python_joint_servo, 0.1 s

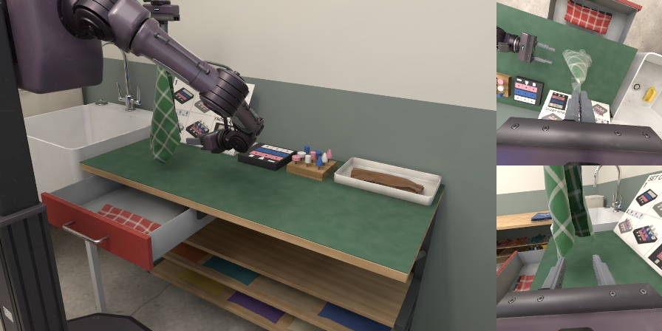R joints 41 44 -71 70 -39 52 19, 475 -89 957, -1 98 -20, 100 1 0, 46. L joints 142 11 -126 97 -61 47 8, 471 43 1263, 0 0 -100, -27 96 0, 2. Torso joints 875. Base. Camera -479 -1009 1404, 75 54 -38, 59 -80 2
right.servo_j([0.709, 0.772, -1.245, 1.218, -0.682, 0.909, 0.328])
right.gripper.move(0.046)
left.servo_j([2.481, 0.196, -2.193, 1.702, -1.060, 0.825, 0.138])
left.gripper.move(0.002)
torso.move(0.875)
base.move(0.000, 0.000, 0.000)

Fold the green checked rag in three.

left.servo_j([2.481, 0.197, -2.193, 1.702, -1.059, 0.825, 0.137])
left.gripper.move(0.000)
